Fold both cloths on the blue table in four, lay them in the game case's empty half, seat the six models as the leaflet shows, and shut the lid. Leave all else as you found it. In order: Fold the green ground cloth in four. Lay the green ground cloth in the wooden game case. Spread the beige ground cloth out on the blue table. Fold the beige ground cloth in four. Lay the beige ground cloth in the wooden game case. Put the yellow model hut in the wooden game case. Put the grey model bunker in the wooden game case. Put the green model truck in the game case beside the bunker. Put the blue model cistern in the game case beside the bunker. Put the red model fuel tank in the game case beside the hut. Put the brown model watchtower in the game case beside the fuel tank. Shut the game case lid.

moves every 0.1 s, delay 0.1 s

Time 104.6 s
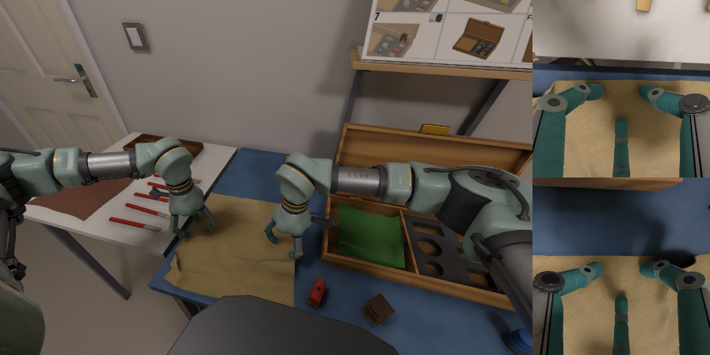C541 R514627330497600501432498427050t500467647i529517646m471517646e581559302 L449627343504600499471502596049t500533646i528484646m472484646e386557310 E515540

R501501499500500500500
Li500499500
Rt500505500i497498500m504498500 Lt500496500i496502500m504502500
hold
Rm504498500
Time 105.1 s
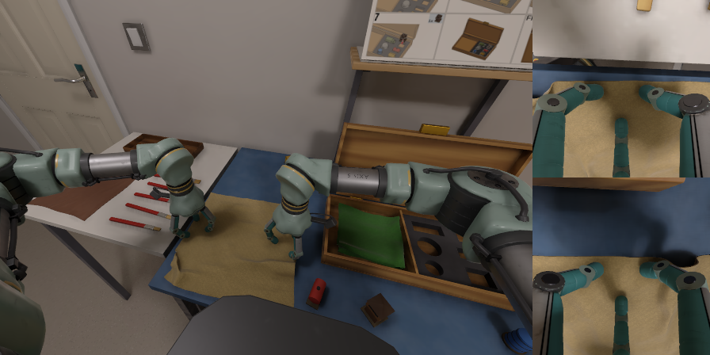C541 R514627330497600501432498427047t500469646i528516646m473516646e581560303 L449628343503600499471502596046t500531646i527484646m473485646e386557311 E515540

Rt500504500i497498500m504498500 Lt500497500i496502500m504502500
Rt500504500m504498500 Lt500497500m504502500
Rt500504500i497498500m504498500 Lt500497500i497502500m504502500
Rt500504500i497498501m504497500 Lt500497500i497502500m504502500
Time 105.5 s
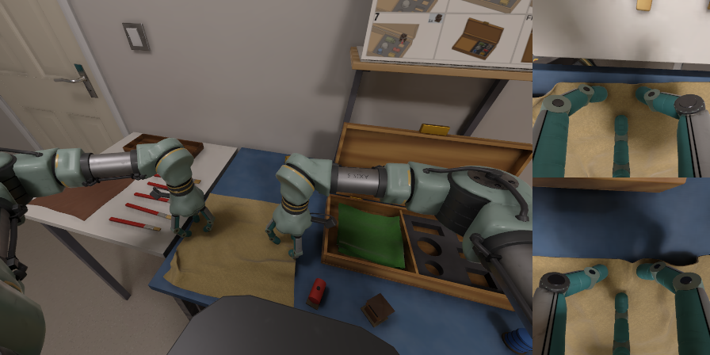C541 R514628330497600501432499427039t500474646i525515646m477514646e580560303 L449628343503600499471502596038t500527646i524486646m477487646e386557311 E515540

Rt500504500m504497500 Lt500497501i497502501m504502501
Ri497498500m504497500 Lt500497501i497502501
Rt500504500i497498500m504498500 Lt500496501i497502501m504503500
Rt500504500i497498500m504498500 Lt500495500i496502500m505503499
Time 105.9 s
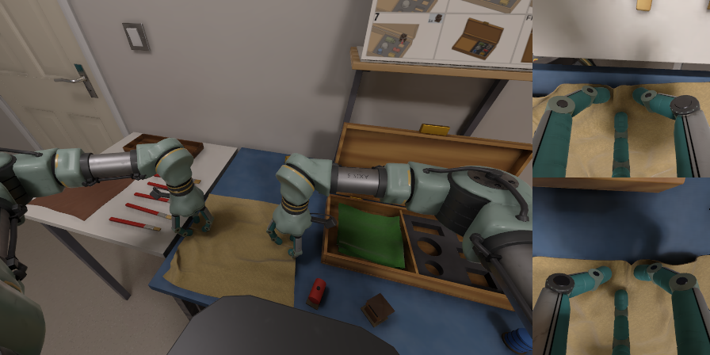C541 R514628330497600501432498427030t500479646i522513646m481511646e580560303 L449628344503600499471502596031t500524647i521488647m481489647e386557311 E515540

Ri497498501m504498500 Lt500494500i495503500m506503500
R500500499t500503501i497498501m504498500 Lt500494500i495503500m505503500
Rt500503501i497498501m504497500 Lt500495500i496502500m505503500
Rt500504500i496498500m504497500 Lt500495500i495502500m505503500
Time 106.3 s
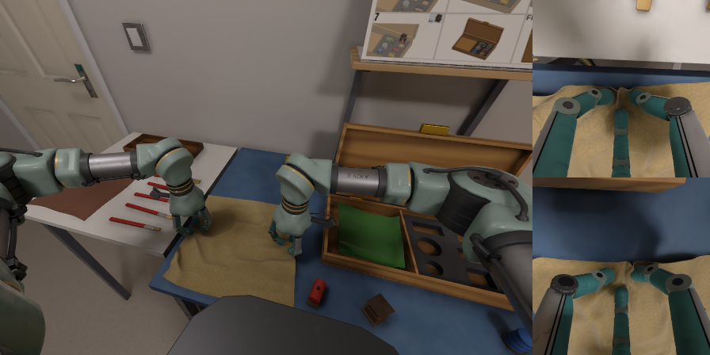C541 R514628330497600501432498427021t500483646i518511646m486509647e580560303 L449628344503600499471502596018t500518647i516491647m486492647e386557311 E515540

Rt500505500i496498500m504497500 Lt500495500i495502500m505503500
Rt500505500i496497500m505498500 Lt500495500i496503500m505503500
Rt500504500i496498500m505498500 Lt500495500i495503500m506503499
Rt500504500i496498500m505497500 Lt500495500m506504499
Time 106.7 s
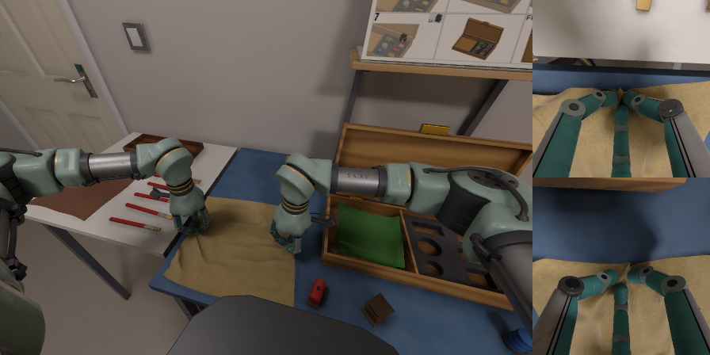C541 R514627330497600501432498427011t500488646i514508646m490506647e580560303 L449627343504600499471502596008t500512647i512493647m491495648e386557311 E515540

Rt500505500i496498500m505497499 Lt500495500i498501499m506504499
Ri496497500m506497499 Lt500494500m507504499
Rt500501500i495497500m502499499 Lt500493499
Ri494496499 L500501499t500495498i493504497m508504496
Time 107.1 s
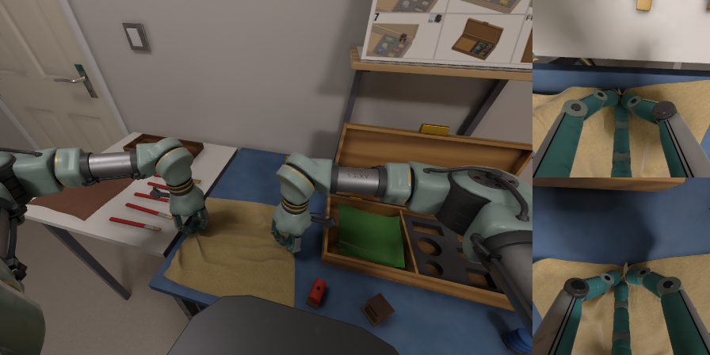C540 R514627330497600501432498427006t500491648i512507647m492505648e580559303 L449627344504600499471502596003t500508648i512493648m494497649e386557311 E515540

Rt500506497i494496497m508495496 Lt500489494i484509492m516509490
Rt500512494i488492492m516491491 Lt500483489i477513486m523513483
Rt500518490i482489486m522487484 Lt500481488i475514484m525515481
Rt500519489i480488485m524486482 Lt500482489
hold
Rm523486483
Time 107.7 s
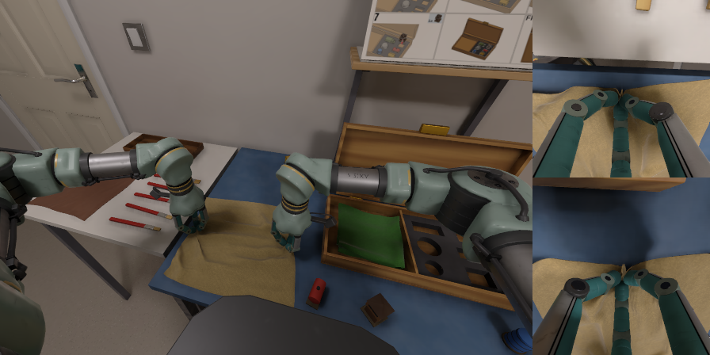C540 R514627330497600501432498427003t500491647i509506647m493505648e580559303 L449627344504600499471502596000t500506647i511494647m495497649e386557311 E515540

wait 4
L500502499
R501499499 L500499499
R501494498 L500494499
R500486499 L500486499
R500477499 L500477499
R500471498 L501471498
R501468498 L501468498
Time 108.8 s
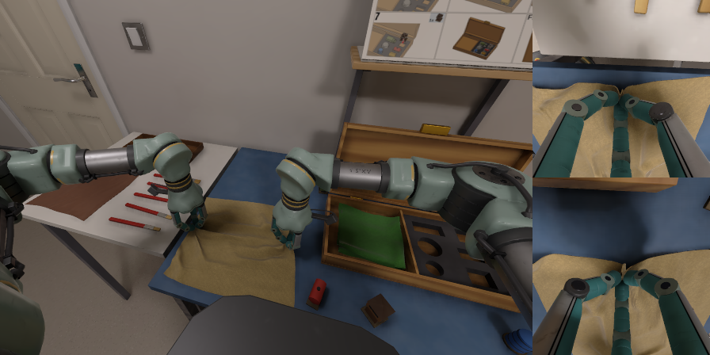C541 R514623330497600501432498427003t500491647i509506647m493505648e581557302 L449623343504600499471502596000t500506647i511494647m495497649e385556310 E515540

R501473498 L501472498
R501482499
hold
hold
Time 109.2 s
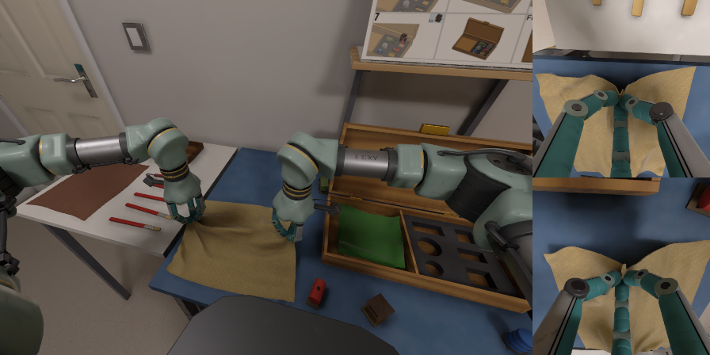C541 R514616330497600501432498427003t500491647i509506647m493505648e581552303 L449616343504600499471502596000t500506647i511494647m496497649e385552310 E515540

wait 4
R500498499
hold
hold
R502495503 L501495504
R504491508 L503490510
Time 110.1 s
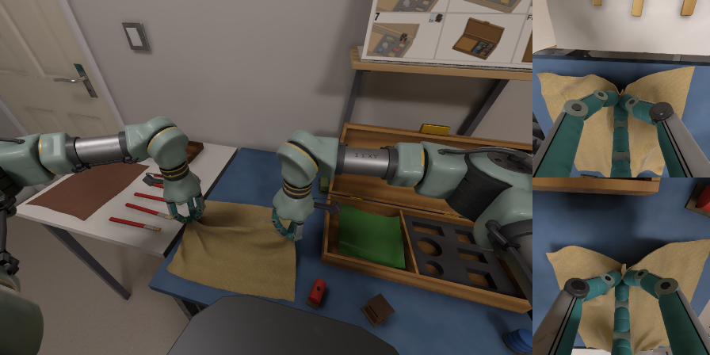C541 R514615330497600501432498427003t500491647i509506647m493505648e581551302 L449615343504600499471502596000t500506647i511494647m496497649e385552310 E515540

R508484518500501499500 L505482521501501501500
R511477526500502499500 L508476531501502502500
R514471534500503498500 L510469540501502502500
R517466539 L511465546501503502500
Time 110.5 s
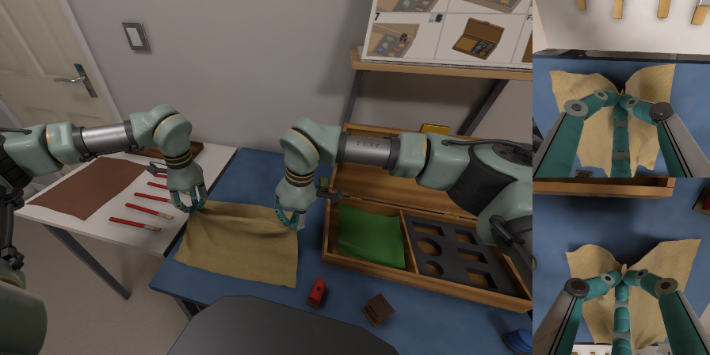C541 R516610336498600501431499428003t500491647i509506647m493505648e580548303 L450610350503600499472501596000t500506647i511494647m496497649e388550313 E515540

R517462540500503498500 L512461549501503502500
R517459540 L511458548501503502500
R515456536500503499500 L511455544
R515454533 L509453540501502501500
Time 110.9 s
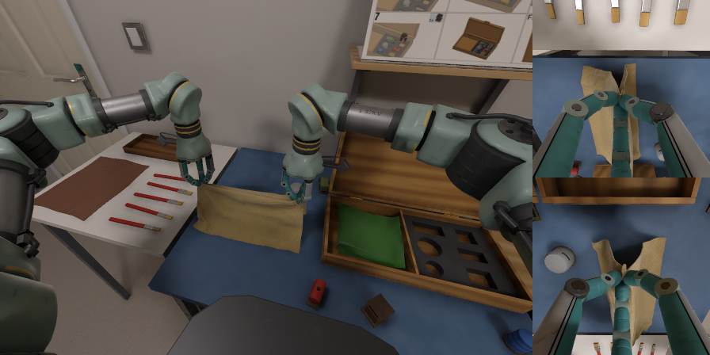C541 R521599349499600500429500430003t500491647i509506647m493505648e576540302 L454599366501600499475501597000t500506647i511494648m495497649e398543319 E515540

R513452529 L508452535501502501500
R512454525500502499500 L507454530
R508465517 L505465521
R506480509 L503479513501501500500
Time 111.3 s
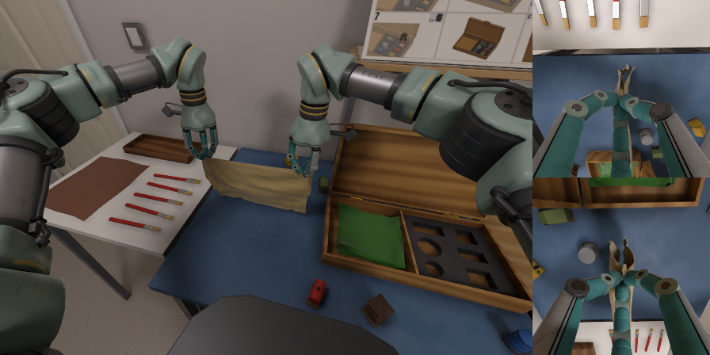C541 R525585359500600500427499432003t500491647i509506647m493505648e569531302 L456584377500600500477500597000t500506647i511494648m495497649e409534323 E515540

R503501499501501500500 L500500502
R500517490 L497517492
R498530481 L494530482
R495536473 L492536474500500501500
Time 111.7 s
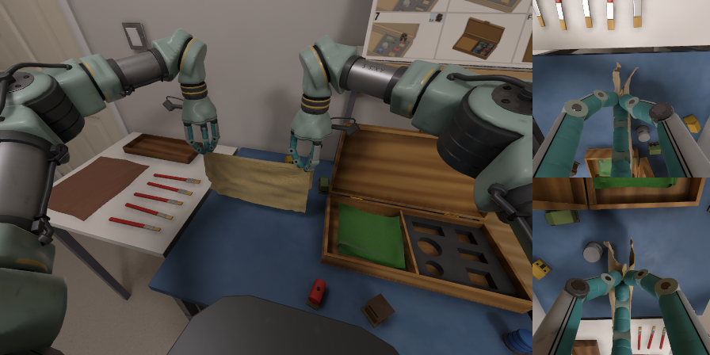C541 R525585359500600500427500432003t500491647i509506647m493505648e567529302 L456584379500600500478500598000t500506647i511494648m495497649e412532324 E515540

R493539464 L490539465
R491540457 L488540458
R489541451 L486541452
R488542448 L485541448
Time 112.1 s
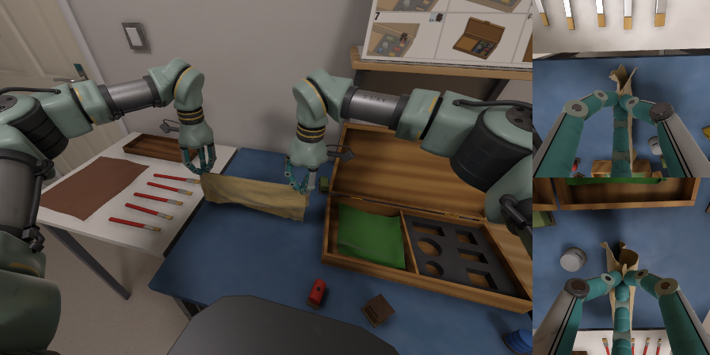C541 R523597349500600501426500432003t500491647i509506647m493505648e575536302 L454596368500600500478500598000t500506647i511494648m495497649e403539321 E515540

R488542446 L485542447
R488542446e514535500 L485541447
R488540447 L486539447
R488537448 L486536448
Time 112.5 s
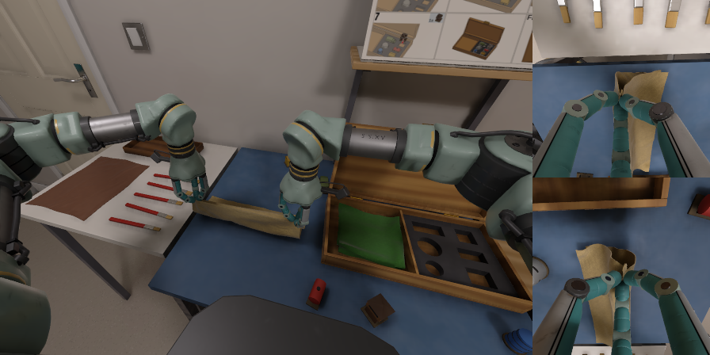C541 R518610334500600501426501432003t500491647i509507647m493506648e581544302 L449610353500600500478500598000t500506647i511494648m495497649e392547315 E515540

R489532451 L487532451
R490527454 L487527454e478513479
R491521458 L489521459e481509481
R492517463499500500500i481488486 L490517464i476513484m524514481e483506483
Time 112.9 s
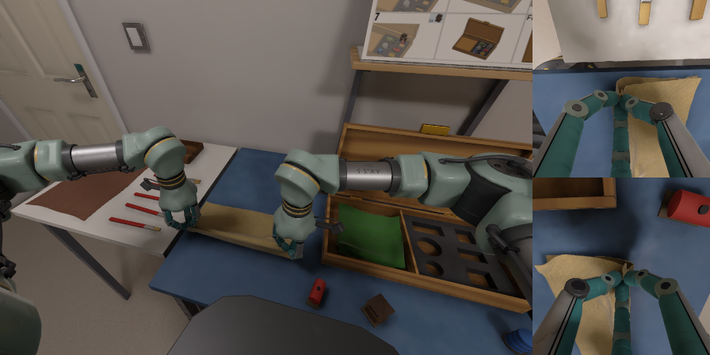C541 R514621318500600501426500432003t500491647i509507647m493505648e582555302 L445621337500600500478500598000t500506647i511494648m495497649e382554307 E515540

R494513471t500510494i488492491m515490489 L493512472t500491493i484509489m515509488
R497509478t500495498i502500497m498500496 L495508479t500507497i499501496m497499495
R499505486t500485500i511505500m487506499 L497504486t500517499i509494499m485492498
Rt500482501i514506501m483510501 Lt500519500i512492500m483490499
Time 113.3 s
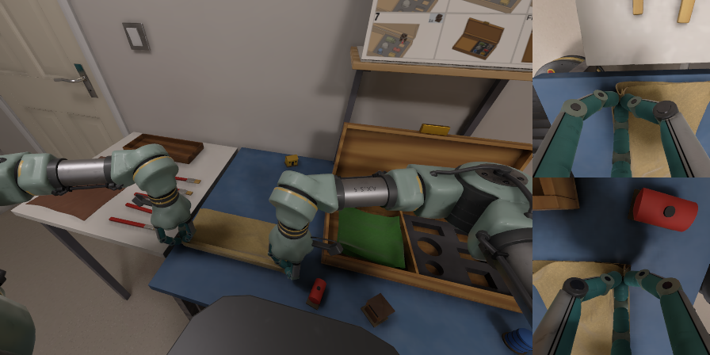C541 R512624311500600500427500432008t500487645i511507645m492505645e582558302 L443624330500600500478500598006t500512645i511494645m492496645e379555303 E515540

Rm485509502 L500500495m484490501
Rt500495500i506503501m493504501 Lt500506501i506497501m492495501
Rm498501500 Lt500501500m498498500
Lt500499500
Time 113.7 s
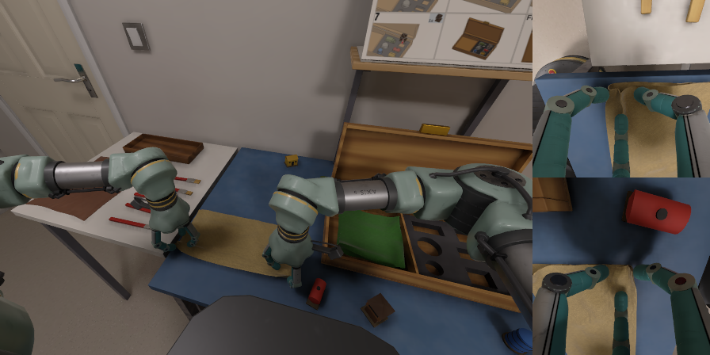C541 R512625310500600500426500432035t500475647i522513647m478512647e582558302 L442624329500600500478500598035t500526646i522487647m478487646e378555303 E515540

R500498498 Lm501500500
R500495498 L500494499i499500500
R499490499t500496500i504502500m496502500 L502489499t500505500i504498500m496498500
R494485500500502500500t500492500i507504500m493504500 L507483503500502500500t500508500i506496500m493496500
R486481501500506500500m494504500 L515480507500505500500
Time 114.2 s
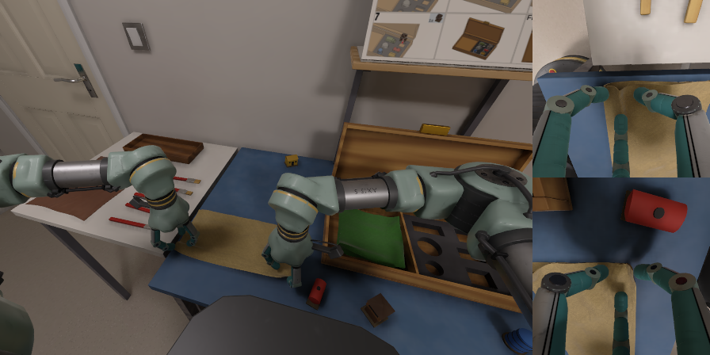C541 R512623310500600500426500432038t500473647i524513647m477513647e581558302 L443623330500600500478500598038t500527646i523487647m477486646e378555303 E515540

R472483503500511500500 L529482516500509500500
R458486504500517500500 L542487523501513500500i502499500
R445493506500522500500 L554493529501517500500
R437498507500525500500 L561497534501519500500
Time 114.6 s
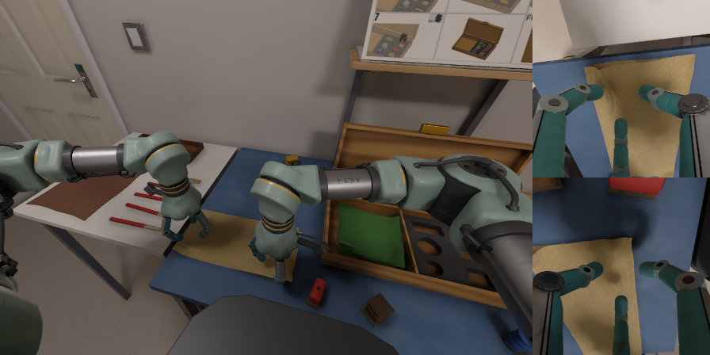C541 R503618311500600500418500442050t500467647i529516647m472516647e574555305 L452618335500600500488500599050t500533646i528484647m472483646e384552309 E515540

R436500506500525500500 L565500536501520500500
R440501505501523500500 L566501536501520500500
R453501504501519501500 L563501534501520500500
R466500502501514501500 L558501531501518499500
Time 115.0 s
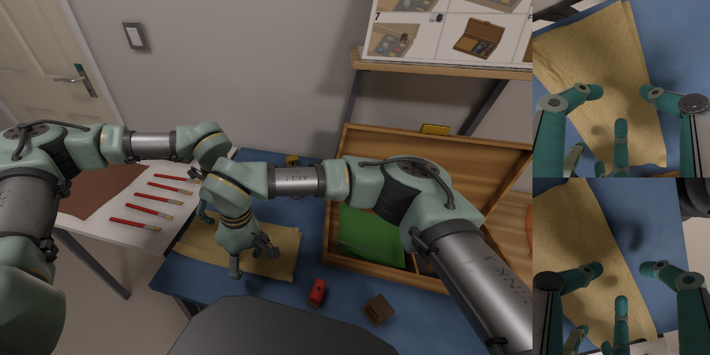C541 R483619314501600499406501466050t500467647i529517647m472516647e555557307 L472618346500600501510499600050t500533646i529484647m471483646e403551323 E515540

R481500501 L546500524501514499500
R491499500 L533500517501510499500
L519499509501506500500
hold
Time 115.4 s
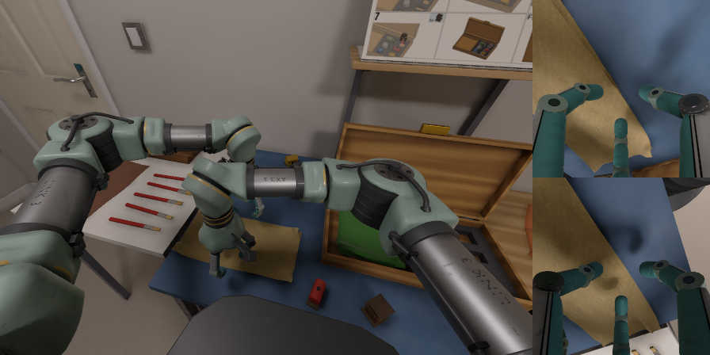C541 R476619314500600500403500475050t500467647i529517647m472516647e546559306 L486619354500600501525499597050t500533646i529484647m471483646e419551330 E515540

hold
hold
hold
R500501499 L501501499500501500500
R499505498 L501505499500503500500
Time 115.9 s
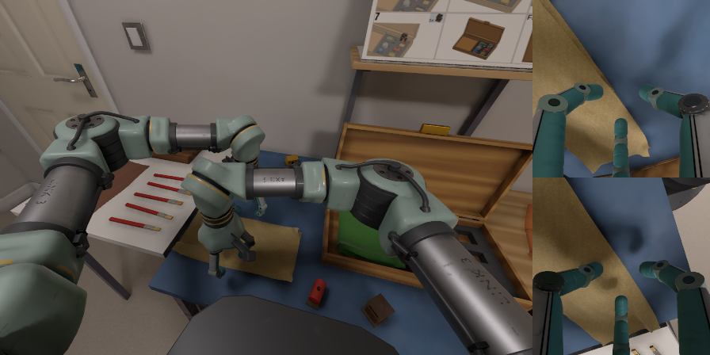C541 R476619315500600500403500475050t500467647i529517647m472516647e546559306 L487619355500600502527498596050t500533646i529484647m471483646e421551331 E515540

R498511498499500500500 L500511499500505500500
R497515498 L499516499500506500500
R498517498 L499518499500506500500
R498517498499500500500 L500517498500505500500
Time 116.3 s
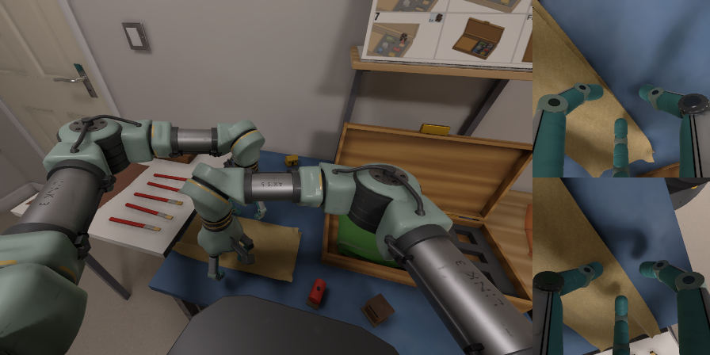C541 R475623314500600499403500475050t500467647i529517647m472516647e545561306 L487623355500600501532499595050t500533646i529484647m471483646e421553331 E515540

R499513498 L500513498
R500509499t500504500i496498500m503498500 L501509498t500496500i496502499m503502500
Rt500505500i495497500m504497500 Li495503500
R501502500t500505500 L500502497t500496500m504502500
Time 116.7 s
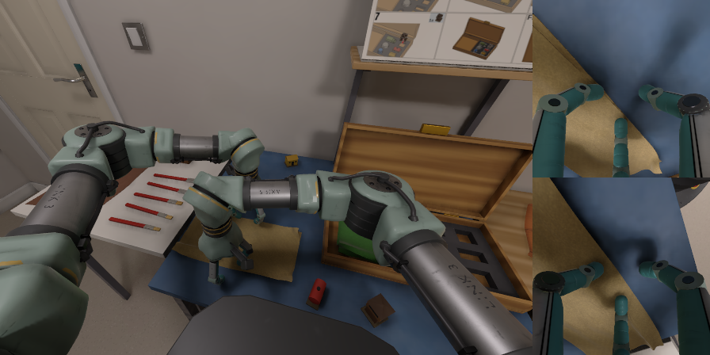C541 R475627314500600498403499475047t500469647i528516647m473516646e544564306 L487627355500600501535499594047t500531646i527484647m472484646e421555331 E515540

R502501501t500505500i495497500m504498500 Lt500496500i496502500m504502500
Rt500505500i495497500m504498500 L499500496t500496500i496503500m503502500
R502501502t500505500i495497500m504498500 Lt500496500i496502500m503502500
Rt500505500i495497500m504498500 L499500496t500496500i496502500m503502500
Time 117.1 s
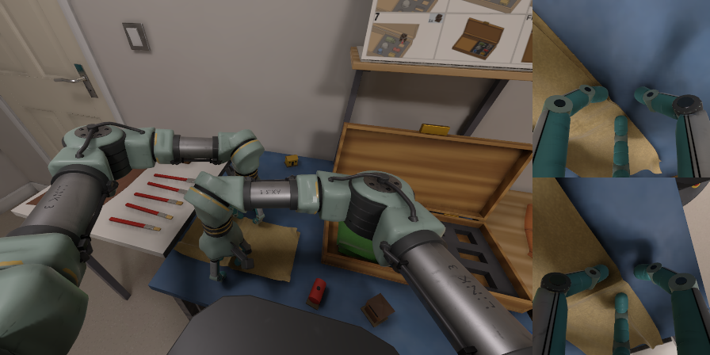C541 R475627315500600499403499475036t500475646i522512647m477514646e544565306 L487627355500600501535499594037t500526646i523487646m476486646e421556331 E515540

R502500502t500505500i495497499m503498500 L499500496t500496500i496502500m503502500
Ri495497500m503498501 L499500496t500496500i496502500m503502500
R502500502t500504501i495497500m503498501 L499500496t500496500i496502500m504502500
Rt500504500i496498500m503497500 L499500496t500496500i496502500
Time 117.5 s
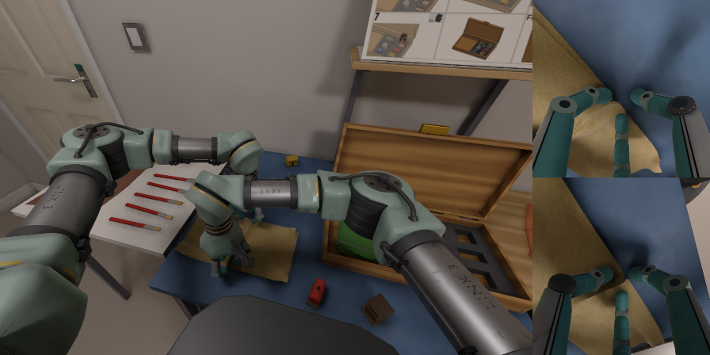C541 R475627316500600499403499475025t500480646i516509647m481512646e544564306 L486627354500600501535499594029t500521646i519490646m479489646e421556331 E515540

R502501502t500505500i495497500m504497500 L499500496t500496500i496502500m504501500
R502501502t500505500i495497500m504497500 L499500496t500496500i496502500m504501500
R502501502t500505500 L499500496t500496500i496502500m504501500
R502500502t500504500i495497499m503497500 L499500496t500496500i496501500m504501500
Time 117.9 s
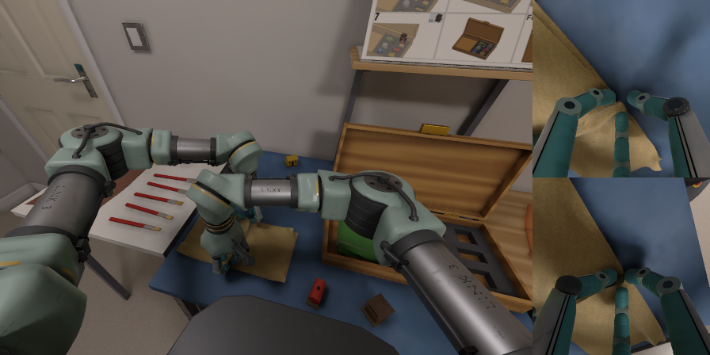C541 R475627317500600498403499475013t500486646i511506647m485509646e544564306 L486627353501600501535499594020t500516646i515492646m482491646e420556331 E515540

Rt500504500i495497499m503497500 L499500496t500496500i496501500m504501500
R501501502t500504500m503497500 L499500496t500496500i496501500m504501500
Rt500504500i495497500m503497500 L500500496t500496500i496502500m504501500
R501501501t500505500m503497500 Lt500496500i496502500m504501500
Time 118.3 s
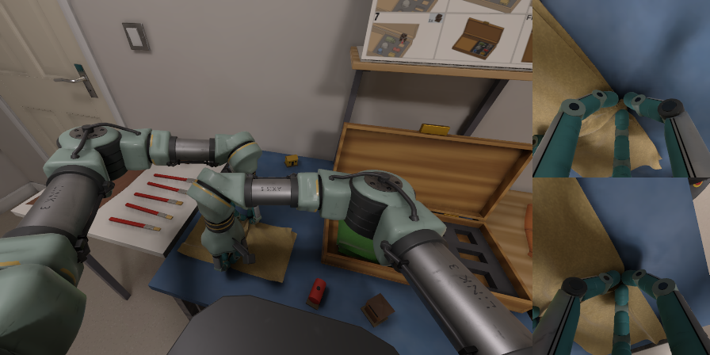C541 R475627317500600498403499475006t500490647i508505647m489507646e544564306 L486627352501600501535499594012t500512646i511494646m485492646e419556331 E515540

Rt500499500i494496499m503497500 Lt500496500i496502500m505501500
Rt500499500i493495499m504497500 L500501498t500496500i495502500m505501500
Ri497498498m505496499 Lt500496500i495502500m505501500
R502502500m505497499 Lt500495500i494502499m505501500
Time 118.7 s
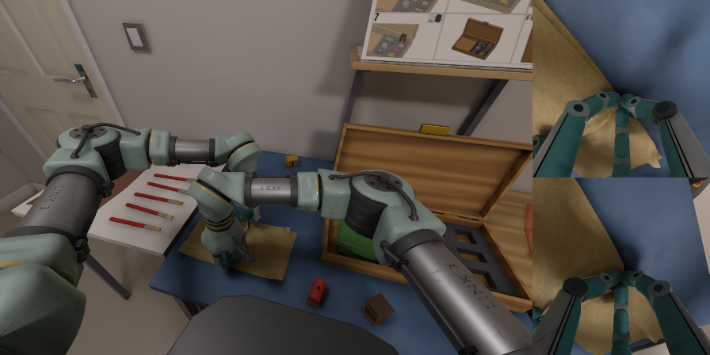C540 R475627318500600498403499475003t500489647i506504649m491505647e544564306 L486627352501600501535498594004t500507647i509496647m488495647e419556331 E515540

Rm506497499 Lt500495500i498500499m505502500
R502501500t500504498i493496496m505497497 L500501499t500494500m506502500
R502497499t500510495i485491491m512493492 L500497498t500496497i492504496m507503496
R502491499t500516491i478487485m518489486 L500491498t500489494i483510491m515507491
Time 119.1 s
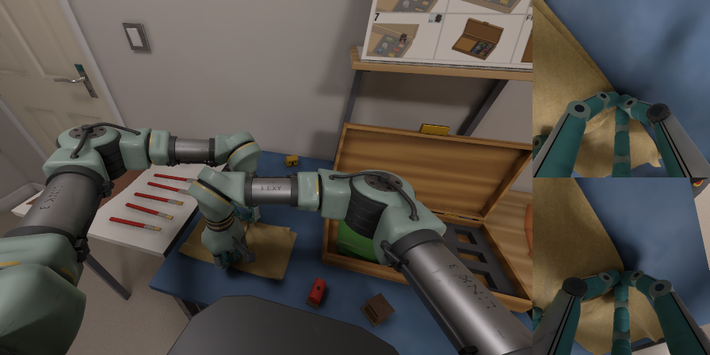C540 R475627318500600499403499475001t500489647i506503648m493504647e544564306 L486627352501600501535499594001t500504648i509495648m489495648e419556331 E515540

R502482499t500517490i476486483m520488485 L500483498t500484489i475515484m522512484
R501474499 L501474498t500483489i475514483m522511485
R501469498i478487483 L501468498
R501469498 L501468499t500483490i477515483
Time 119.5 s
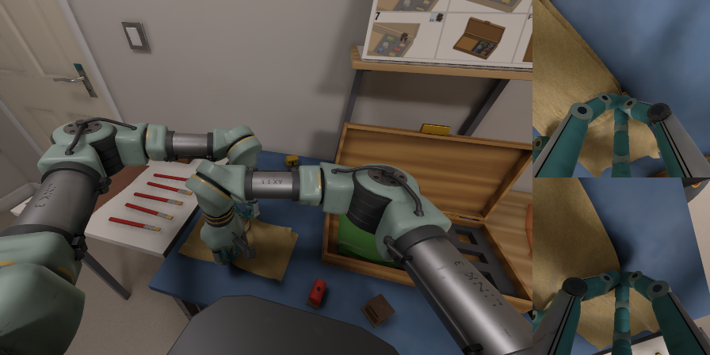C541 R476622318500600498403499475000t500490647i504502647m494505646e545561306 L486622351501600501535499594000t500503646i506495648m493496646e419553330 E515540

R501477498 L500477499m520512486
R500486499 L500487499
Lt500485490
hold
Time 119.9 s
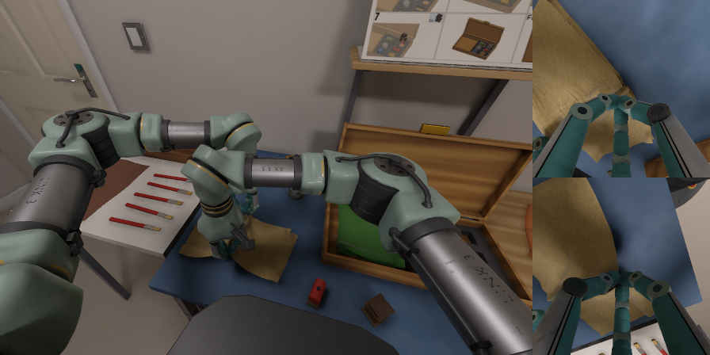C541 R476616318500600498403499475000t500490647i504502647m494505646e545556307 L485616352501600501535499594000t500503647i506495648m493496646e419549330 E515540

hold
Lt500490494i484511489m513508492
Lt500495496i489507493m508504495
L501499499501500500500t500503498i497502496m501500498
R501499499501500500500 Lt500517500i511493499m489492500
R501499498502500500500 L501501499501499500500t500521500i521488500m481487501
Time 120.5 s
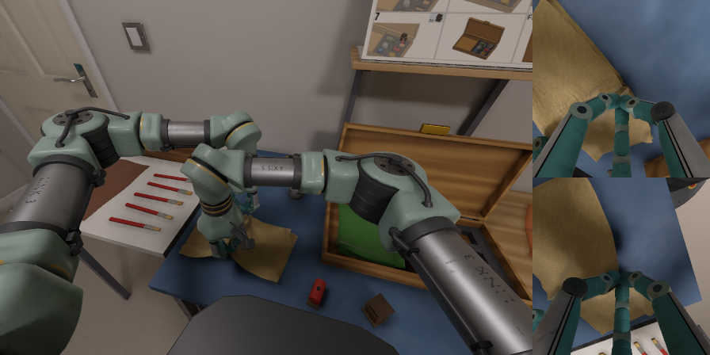C541 R475615318500600498403500475000t500490647i504502647m494505646e545556306 L485615352501600502535498594000t500506646i507496647m491496646e419548330 E515540

R501499498503500500500 L501502500t500524501i521488501m481488502
R501498498503500500500 L501503500501498500500i514492500m487493501
R501498499504500500500 L501504500502498499500t500507500m495497500
R501499498504500500500 L501504500502497499500
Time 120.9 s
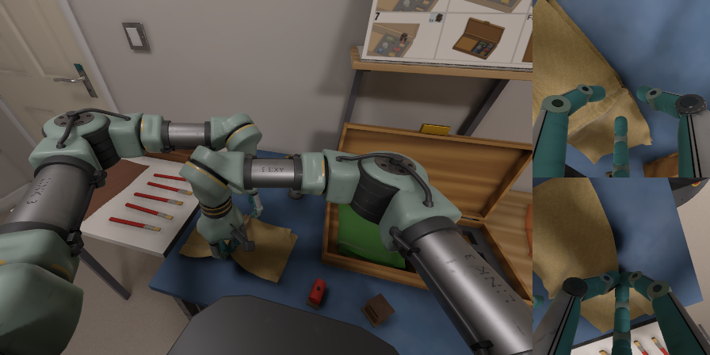C541 R476615318500600501403500475000t500490647i504502647m494505646e545555307 L486616352501600502534498594046t500531647i526484647m473484647e419549330 E515540

R501499498504500500500 L501504500i501500500
R500499498504500500500 L501504500501498500500
R500499498504501500500 L501504500501498500500t500499500i500501500m500501500
R500499498504500499500 L501505500502497500500
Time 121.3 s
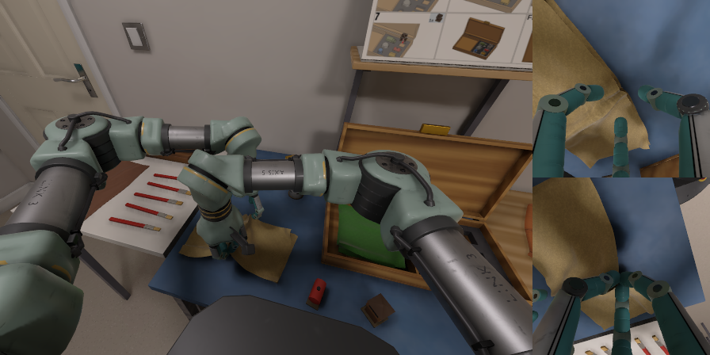C541 R476615318500600505403502475000t500490647i504502647m494505646e545555307 L486618352501600504531496595047t500532646i527484647m473484647e418550330 E515540

R501499498504500499500 L501505500
R501498498504500499500 L501505500502497499500
R501498498504500500500 L501506500
L501508500
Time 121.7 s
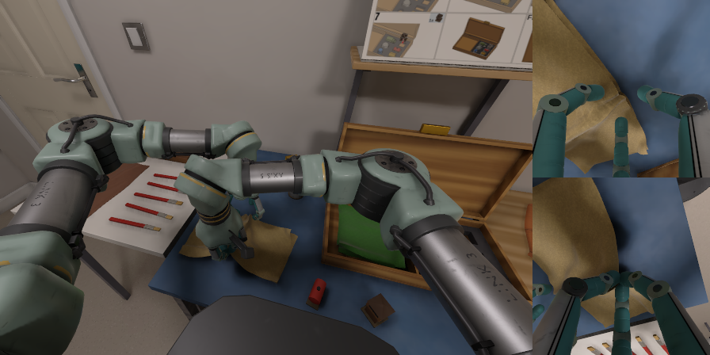C541 R476615317501600510403504475000t500490647i504502647m494505646e545554306 L486620353502600506528494596046t500531646i527484647m473484647e418552330 E515540

R500499499502500500500 L501511500501499500500
L501514499
L501515499
L501512499
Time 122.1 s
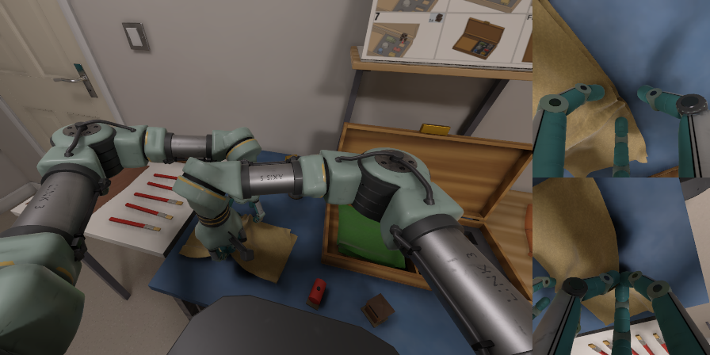C541 R475615317501599512403504475000t500490647i504502647m494505646e545554307 L486624353502600506527493596046t500531646i527484647m473484647e418554330 E515540

L501509499t500496500i496502500m504502500
L500505498m505503500
L500502497t500496500i496502500
Lt500496500i496502500m505503500
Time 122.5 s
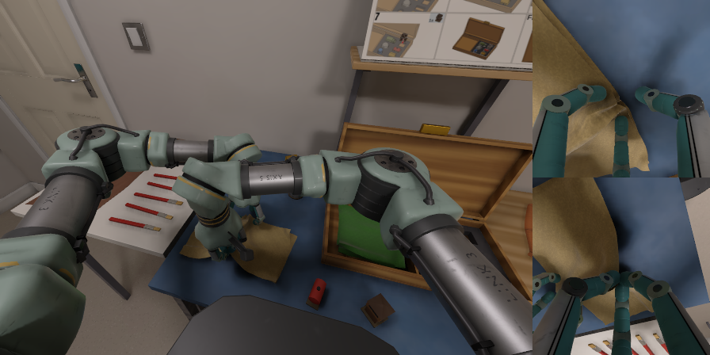C541 R475615317501599512403504475000t500490647i504502647m494505646e545554307 L486627353502600507527493596039t500527646i524486646m476487647e418557330 E515540

L499500497t500496500i496502500m505502500
L499500496t500496500i496502500m505502500
Lt500496500i496502500m504502500
L500500496t500496500i496502500m504502500
